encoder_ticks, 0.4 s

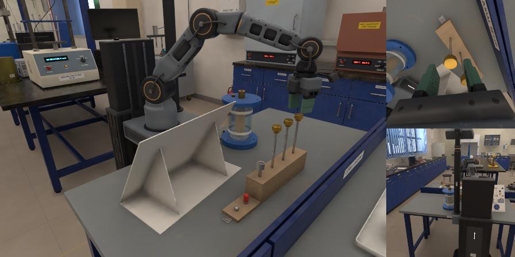R joints -25 35 74 0 71 -41, 548 227 1075, 0 0 -100, 91 -41 0, 48. Torso joints 539. Base. Camera 875 -553 1334, -68 62 -39, 68 74 -3
1764,2447,2891,2046,2857,1586,48,539,0,0,2048

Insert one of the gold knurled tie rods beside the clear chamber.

1762,2456,2911,2046,2826,1588,48,539,0,0,2048
